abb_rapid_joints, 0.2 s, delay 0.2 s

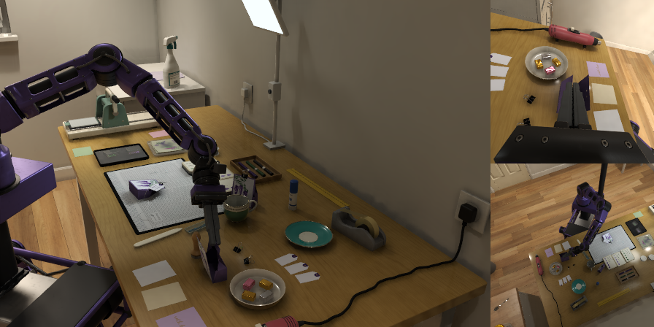R joints 128 -67 132 87 -13 35 -94, 636 44 93, 39 -67 -63, -76 -62 19, 1. Torso joints 86. Camera 976 -808 710, -27 87 -41, 95 30 1
MoveAbsJ [127.7,-66.5,131.8,87.0,-13.4,35.3,-94.5], vmax, fine, tool0;
g_MoveTo 0.7;
Set_torso [86.2];

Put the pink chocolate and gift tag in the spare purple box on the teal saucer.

MoveAbsJ [126.4,-62.1,130.7,88.8,-15.1,34.1,-97.6], vmax, fine, tool0;
g_MoveTo 3.1;
